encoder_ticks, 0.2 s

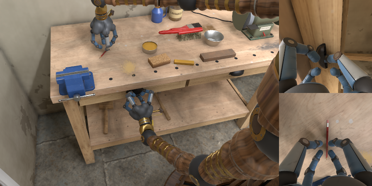R joints 25 71 -79 50 64 -85 -118, 890 -268 198, 4 -5 -100, -80 60 -7, 34, tips 0 -27 178, 26 0 179, 0 27 179, -26 0 179. L joints -64 10 42 49 -31 49 59, 637 -186 34, 70 -68 21, -33 -57 -75, 4, tips 0 -10 163, 34 0 132, 0 -34 132, -34 0 132. Torso joints 416. Camera 207 533 969, 32 -58 -75, -86 -51 2
2333,2851,1147,2621,2779,1086,701,34,0,-27,178,26,0,179,0,27,179,-26,0,179,1320,2156,2522,2610,1701,2604,2723,4,0,-10,163,34,0,132,0,-34,132,-34,0,132,416

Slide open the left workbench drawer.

2336,2851,1147,2625,2778,1085,703,34,0,-27,178,26,0,179,0,27,179,-26,0,179,1299,2131,2520,2640,1728,2592,2720,0,0,-14,158,34,0,132,0,-34,133,-34,0,132,417
